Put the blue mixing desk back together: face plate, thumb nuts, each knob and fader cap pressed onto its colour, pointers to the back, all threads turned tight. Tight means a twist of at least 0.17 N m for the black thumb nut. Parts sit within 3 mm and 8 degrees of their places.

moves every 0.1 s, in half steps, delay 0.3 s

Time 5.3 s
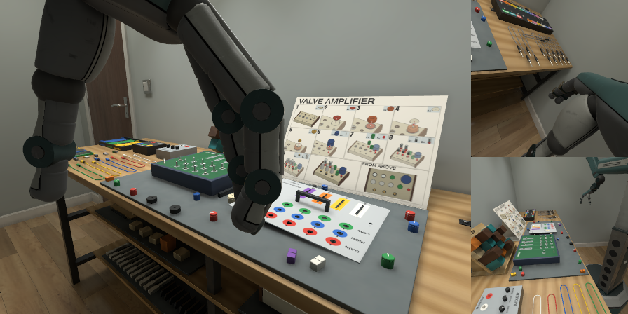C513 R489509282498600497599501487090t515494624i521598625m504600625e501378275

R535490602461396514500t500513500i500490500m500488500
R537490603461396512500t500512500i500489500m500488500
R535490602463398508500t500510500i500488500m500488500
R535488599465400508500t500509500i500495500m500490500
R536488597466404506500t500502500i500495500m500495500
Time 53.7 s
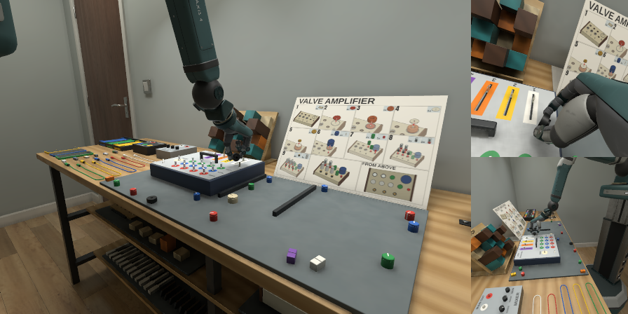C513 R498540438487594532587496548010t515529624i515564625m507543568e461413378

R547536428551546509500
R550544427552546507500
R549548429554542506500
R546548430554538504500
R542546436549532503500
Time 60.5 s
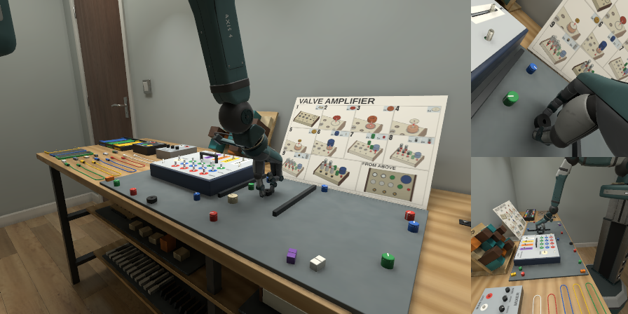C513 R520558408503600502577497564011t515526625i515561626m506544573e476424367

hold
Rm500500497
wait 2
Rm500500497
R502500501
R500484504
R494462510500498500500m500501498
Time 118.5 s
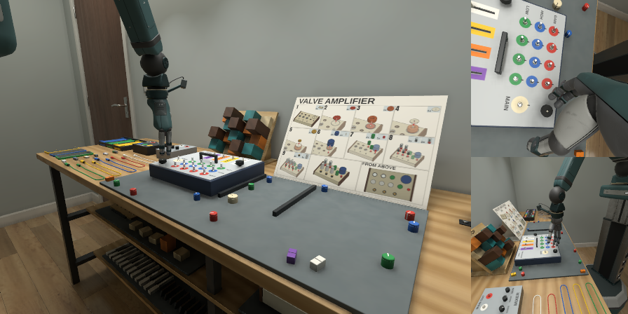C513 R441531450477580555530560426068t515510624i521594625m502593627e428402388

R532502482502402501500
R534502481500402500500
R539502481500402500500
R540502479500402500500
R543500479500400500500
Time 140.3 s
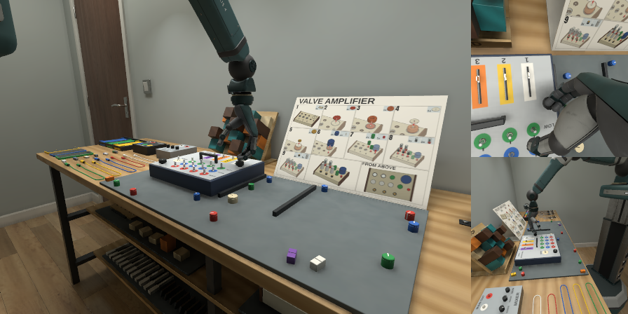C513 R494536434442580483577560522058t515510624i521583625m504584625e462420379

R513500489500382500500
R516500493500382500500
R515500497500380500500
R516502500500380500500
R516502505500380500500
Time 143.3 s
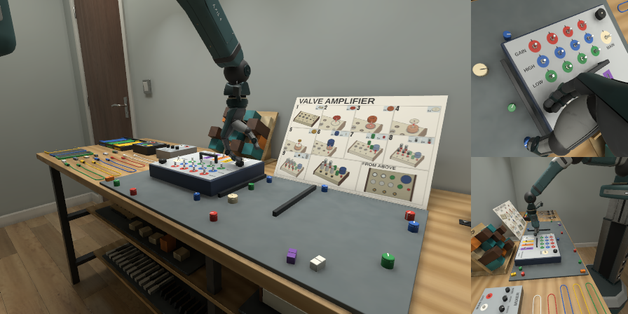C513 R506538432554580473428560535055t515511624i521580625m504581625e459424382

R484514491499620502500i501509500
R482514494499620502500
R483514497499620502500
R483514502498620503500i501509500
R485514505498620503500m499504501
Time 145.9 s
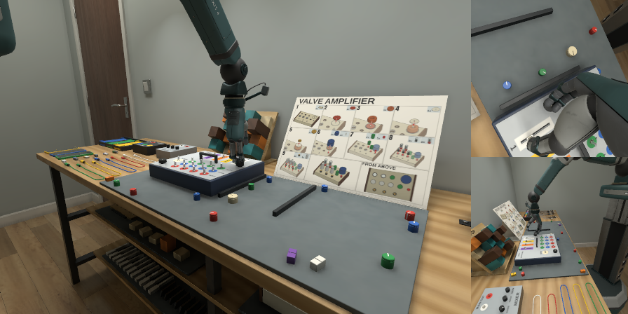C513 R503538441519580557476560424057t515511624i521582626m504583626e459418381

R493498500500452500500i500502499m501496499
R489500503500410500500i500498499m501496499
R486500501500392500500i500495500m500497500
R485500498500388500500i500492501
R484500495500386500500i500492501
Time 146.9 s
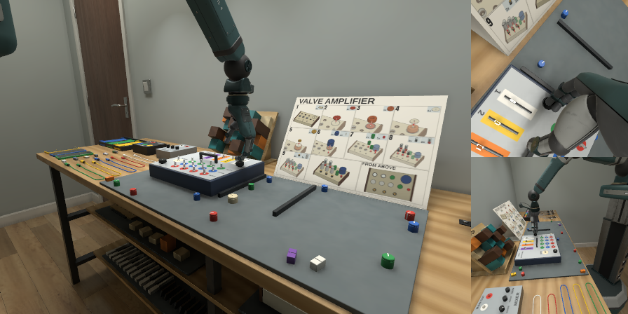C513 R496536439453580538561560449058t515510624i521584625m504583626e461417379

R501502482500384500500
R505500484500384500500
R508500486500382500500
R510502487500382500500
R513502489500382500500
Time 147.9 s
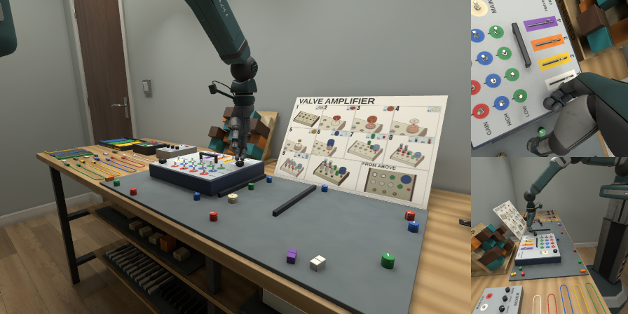C513 R500536428502580440498560580058t515510624i521584625m504583626e461423380

R512500512500382500500
R511502513500382500500
R508502514500382500500
R504500516500382500500
R499500518500382500500
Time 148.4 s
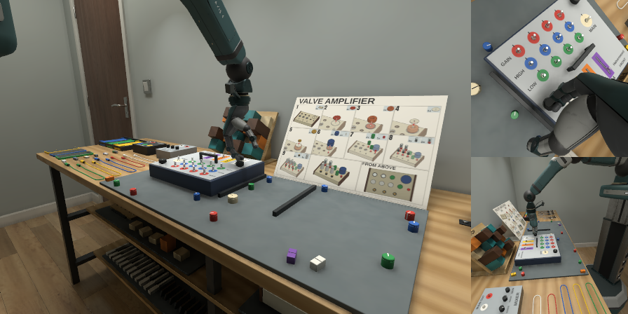C513 R506536431552580469431560541058t515510624i521584625m504583626e460423381

R495500516500390500500
R497500510500432500500
R500498504500476500500
R500500500
hold
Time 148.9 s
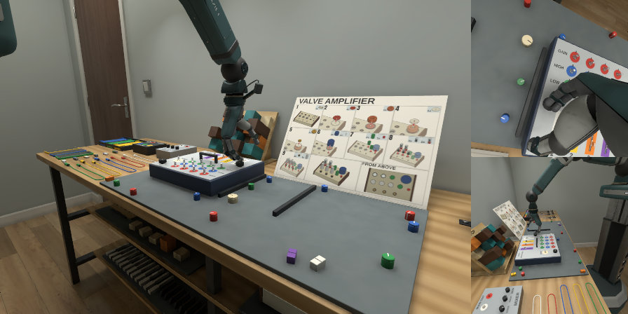C513 R506536438549580535435560454058t515510624i521584625m504583626e459419381

R498502499
R498514496
R496526495
R498524496
R499524497500508500500i501504500m500503500
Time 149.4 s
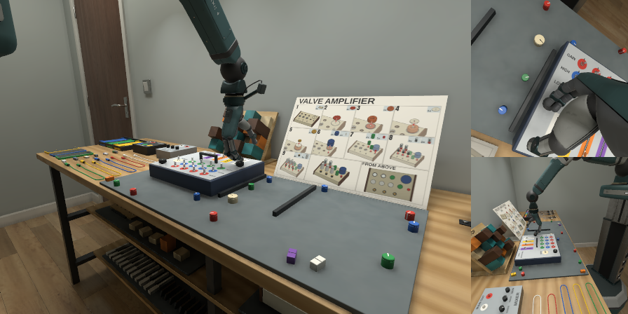C513 R506538438548580537437560451057t515510624i520582625m504583626e459420381

R504522493500546500500i501507501m500506501
R507520488500586500500i501510501m500508502
R506518485500606500500i502512501m500510502
R506520482500612500500i502514501m500511503
R502520480501614498500i502515501m500512503
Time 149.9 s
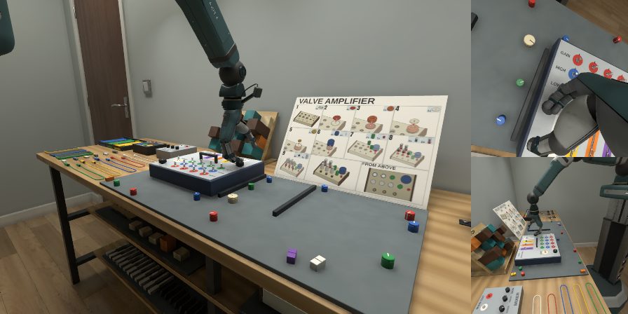C513 R505539436555580524427560467050t515511624i520575625m504576623e459421382

R497520477500614500500i502516501m500513503
R494522478500614500500i502516500m500513503
R490524478499614502500i503517500m501513502
R486524480499614502500i503517499m501513502
R484526484498616503500i503517499m501513502
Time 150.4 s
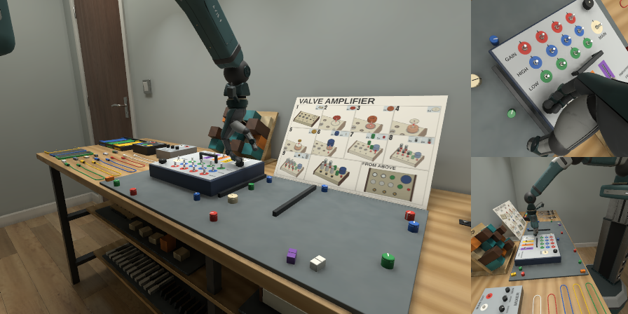C513 R504538431546580461440560553053t515511624i520578625m504580625e460425382

R482526487498614503500i503517499
R480526491495614504500i503517499
R481526493495614504500i503517499m500512502
R478526498495614504500i502517499
R480526502494612506500i502517499
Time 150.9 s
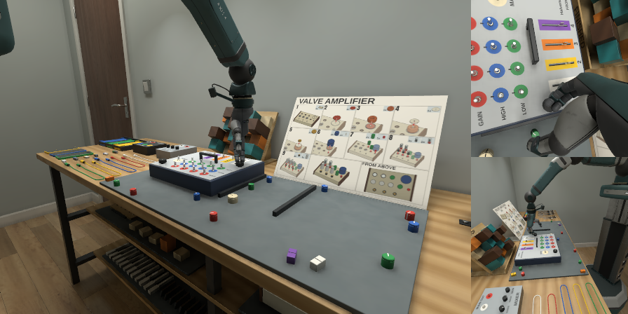C513 R500538429495581442509558581056t515511624i521581625m505583625e462424380

R483526506494612506500i502517499m499512502
R486528508494612506500i502517500
R489528507494612506500
R492528509494610506500m499512503
R494528510494610506500i502518499
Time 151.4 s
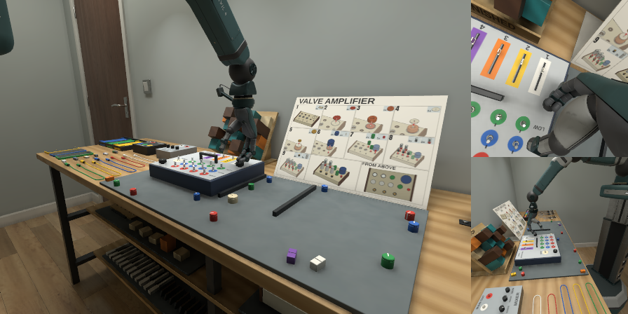C513 R495538433447582478574558534057t515511624i521582625m505583625e462421379

R497528510494610506500
R499530509495610504500
R503530506495610504500i501518498m498511502
R504530505497610505500
R505530503498610503500
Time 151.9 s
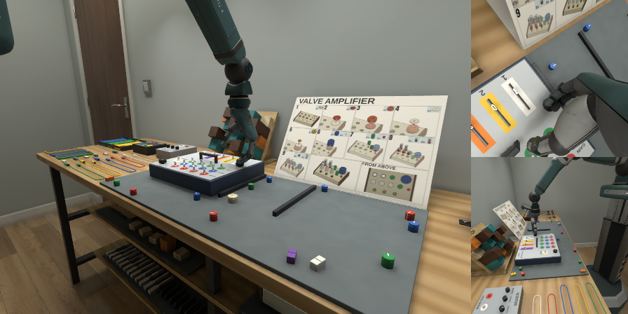C513 R496538439455580540562560450057t515511624i522582626m505583626e461418379

R506530501499610502500i501519498
R507530500499612502500
R506530497499604502500
R503530499499566502500m497511501
R499530502500526500500
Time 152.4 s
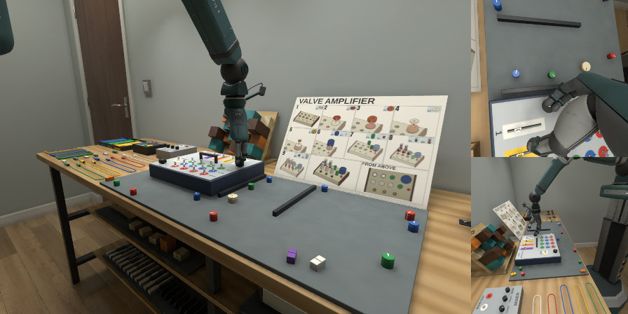C513 R502538440502580561498561421057t515511624i521582626m505583626e460418380

Ri500520498
hold
R496526502i500521498m496511502
R496510502
R496492502
R496472500i500519497
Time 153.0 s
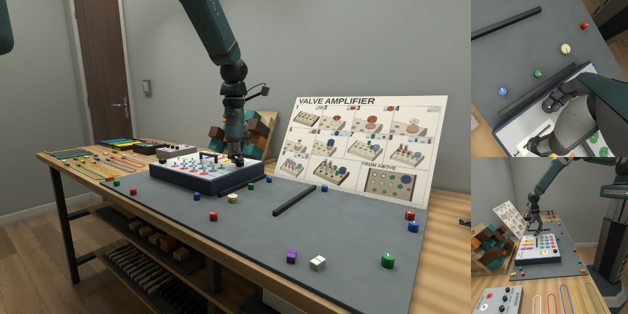C513 R504538439524580554467559427056t515511624i521581625m505583625e459419381

R497456498i500512498m499504500
R500464500i500494501m502494499
Ri500484502m503491498
Ri500483502m503491498
hold
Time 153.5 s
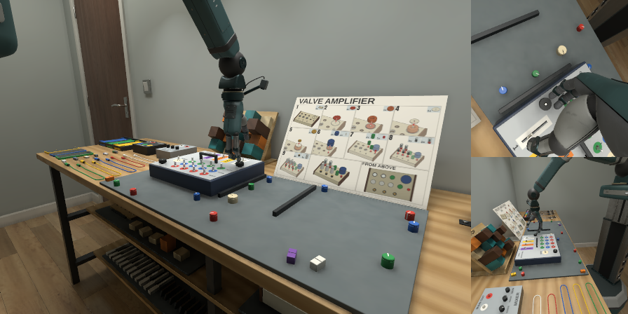C513 R503532440525580554467560427072t515510624i522602623m501593627e458414380

hold
Rt500498500i499501500m500494499
Rt500491501i497510501m500479489
Rt500483500i495518499m501467472
Rt500480499i495518498m502467457
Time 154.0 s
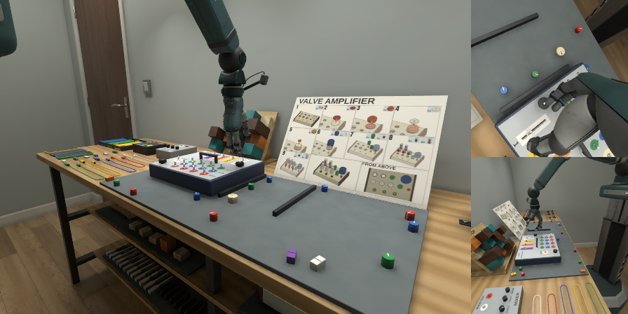C513 R503530440525580555467560427058t515510624i521584626m504583625e458413379

Rt500485498i496512498m502482463
Rm501493477
hold
Rm500499496
hold
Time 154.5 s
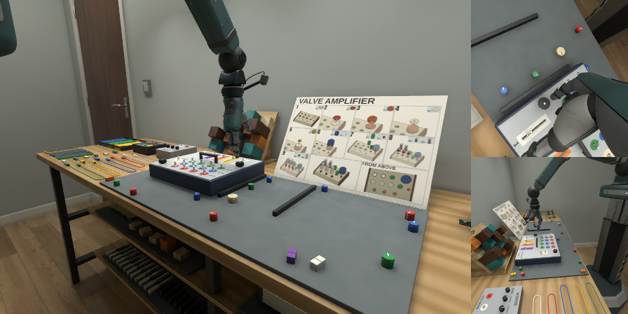C513 R503530440525580555467560427069t515490624i516604624m506545585e458413379

hold
hold
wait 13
R504486498500498500500t500513501i500491501
R511474493501494498500t500517501i500487501
R528476477505482496500i500488501
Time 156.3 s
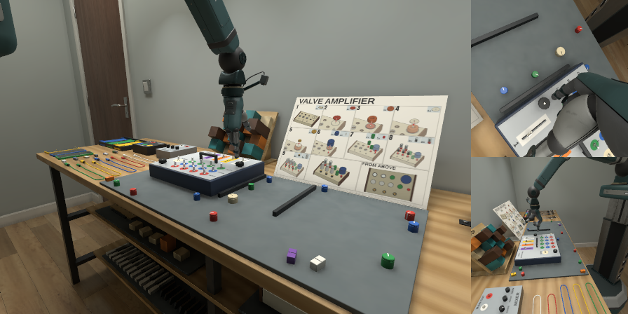C513 R503530440525580555467560427071t515488623i515604624m506544575e458413379

R547488463507470492500t500513500i500494499
R568500447509458489500t500514500i500493499
R581510436509448484500t500514500i500491499
R588516433507442481500t500512500i500490500
R588518433504442477500t500510500i500488500
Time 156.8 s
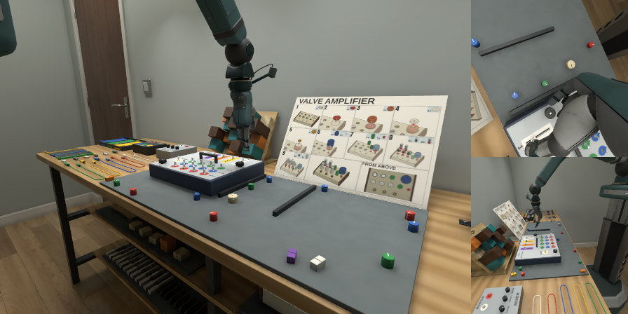C513 R510526434518577561482564425045t515507624i515590626m506544575e460408375

R591518433503442476500t500508500i500488500
R591518433499442474500t500508500i500488500
R591518433496442472500t500502499i500494499m500500499
R590516434492442470500t502520494i503479494m500500497
R589516436488440470500t500503499i500494499m500500499
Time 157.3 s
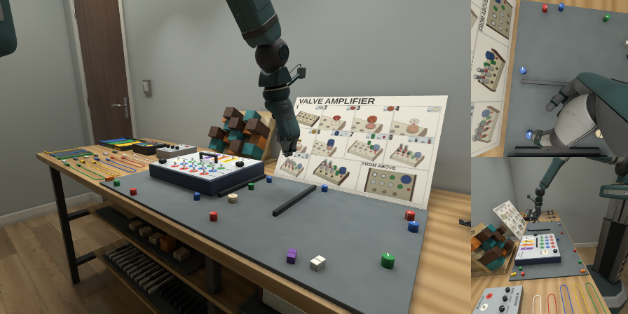C513 R533530417497573568534565432020t515523624i515573625m506544575e473409364

R590516437484440468500t502519494i503480493m500500498
R590516437483442467500t499492503i498508503m500500502
R588516438478442466500t500506499i500495499m501500500
R585516438474440466500t499488504i498513504m500500502
R585516438471440467500
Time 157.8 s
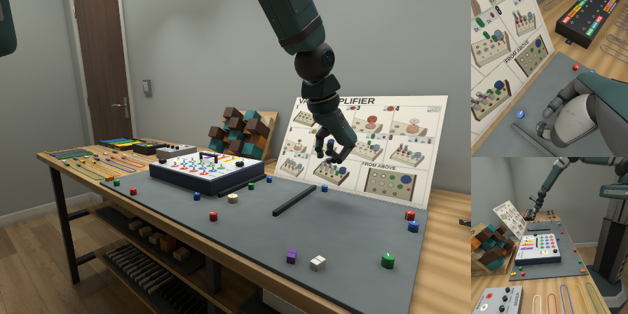C513 R559536398483584551584540463000t516539621i517554621m506543572e485419350

R585516438467442465500
R581518441467444465500
R570524448467450469500
R557530459471460474500
R537532473481474482500
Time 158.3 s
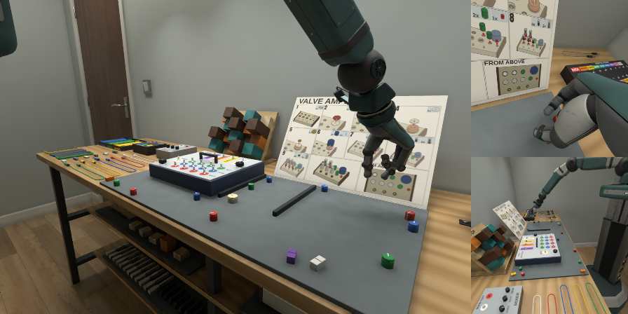C513 R581541380492598517599506508012t515528624i516566625m506544574e491433342

R518530485489486491500
R506518494
hold
hold
hold
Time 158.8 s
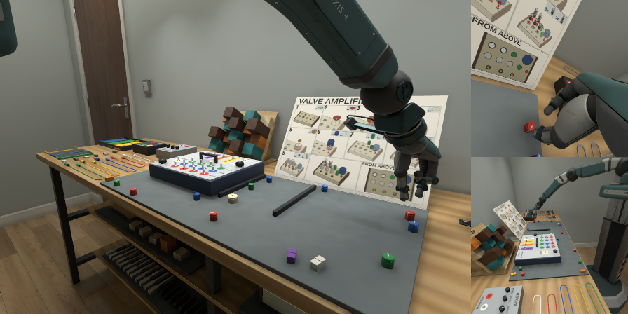C513 R591548373503600501595497530013t515527624i516566625m506544574e492447338

R503522502
R504542505
R502548504
R502540501501500498500
R498524499
hold
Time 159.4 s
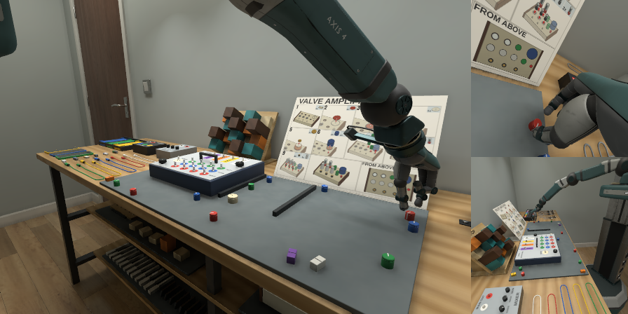C513 R591554373503600501595497530013t515527624i516566625m506544574e491454338

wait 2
Rt500506500i500496500
hold
Rt500506500
Rt500505500i500496500
Rt500505500i500496500
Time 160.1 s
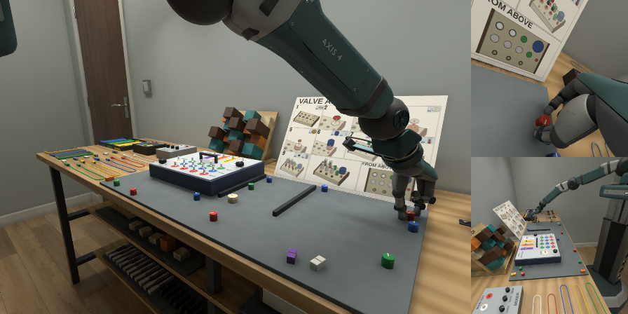C513 R591558373504600501595496530010t515529625i516565625m506544574e490462338

Rt500502499i500499499
Rt500505498i500495498m500500498
Rt501507497i501493497m500500497
hold
Rm500500497
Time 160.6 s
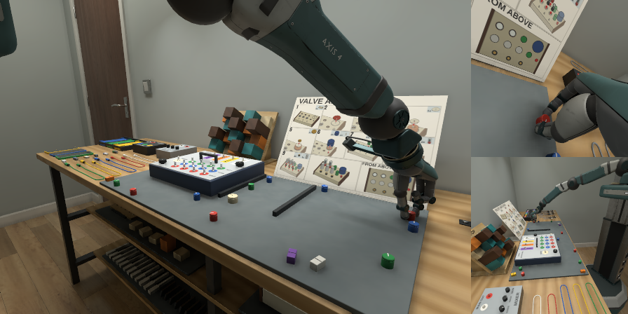C513 R591558373504600501595496530004t515534625i516562625m506544574e490462338

Rt500507498i501494499m500500497
Rm500500497
Rm500500497
hold
Rm500500497
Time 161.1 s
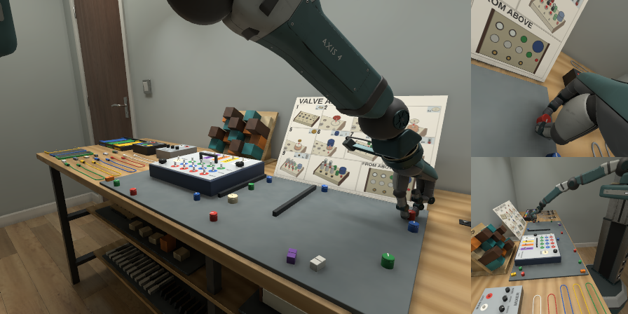C513 R591558373504600501595496530003t515534624i516561625m506544570e490462338

hold
Rm500500497
hold
R499490502m500500497
R496474502
R479462508500498500500
R449458519500494500500
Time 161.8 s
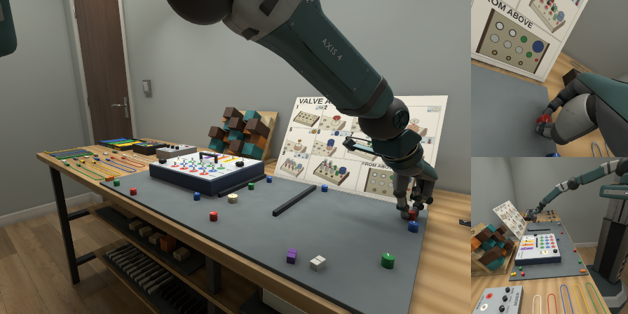C513 R591558373504600501595496530003t515534624i516561625m506544565e490462338

R420462530500492500500
R402474537499490502500
R392482541499488502500
R390484542499486502500
R389486544499486502500
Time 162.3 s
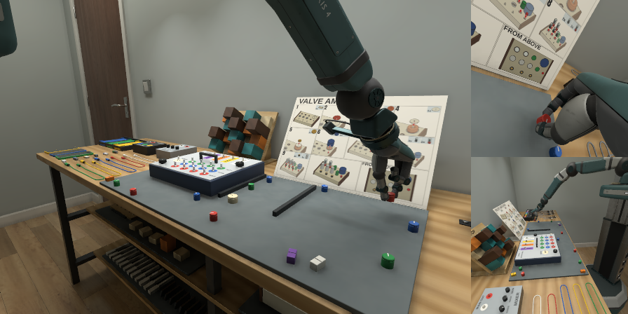C513 R579548378505600502594495534003t515535624i516561625m506544563e492438342

R390488545499484502500
R389488546499484502500
R389486546499484502500
R390486545499484502500
R390488545499482502500
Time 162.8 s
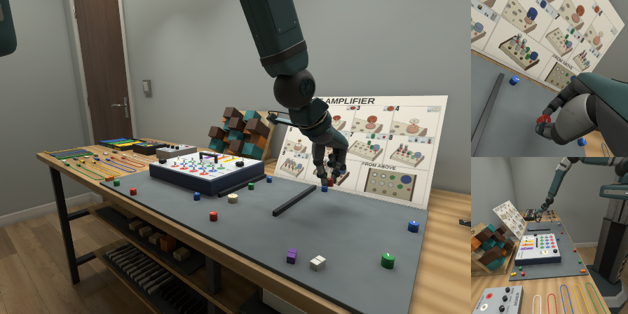C513 R547543390504600502588495548003t515535624i516561625m506544563e483415352

R389488546499480502500t502506498m500501500
R388486548499480502500
R388486545501480503500
R388488545501478503500
R389488546500478500500
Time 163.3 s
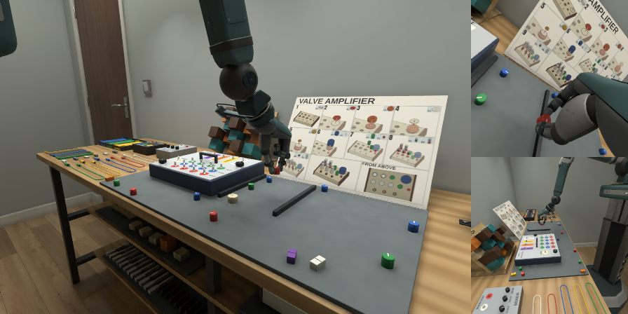C513 R520540400504600502579496561003t515535624i516561625m506544563e475407359

R389488546500476500500
R390492545499476502500
R397498541499478502500
R420510534502482501500
R449522523502488501500
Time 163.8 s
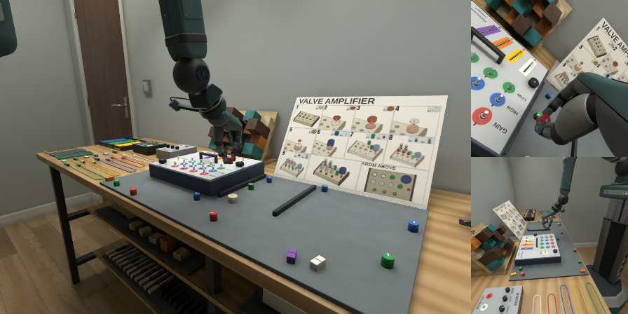C513 R491536411503600503565496576003t516535624i516561625m506545563e462400369

R474520513t500506499
R490510506
hold
hold
hold
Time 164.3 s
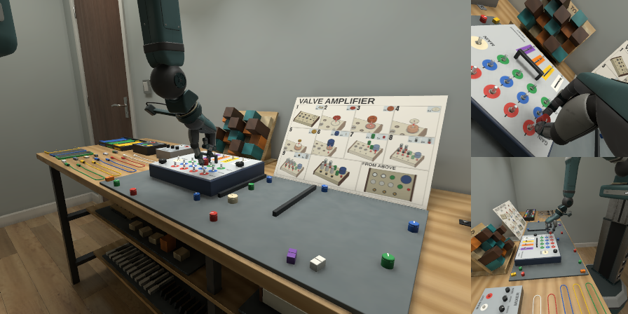C513 R476539418502600503555496583004t516534624i516561625m506545563e454401376

R498506499t500507498i501493498
R495512497
R497512498
R500512500
R501514498
R499514497
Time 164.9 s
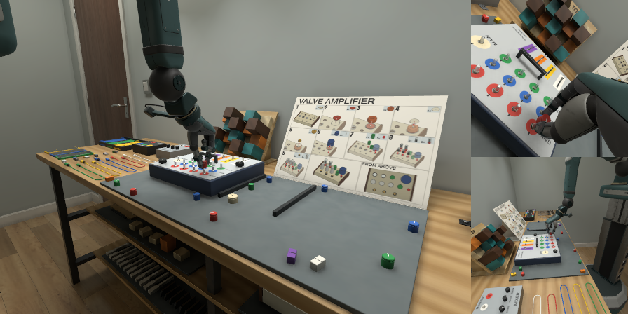C513 R476541417502600504556496583004t516534624i516561625m506545563e454403377

R500510500
hold
hold
hold
hold
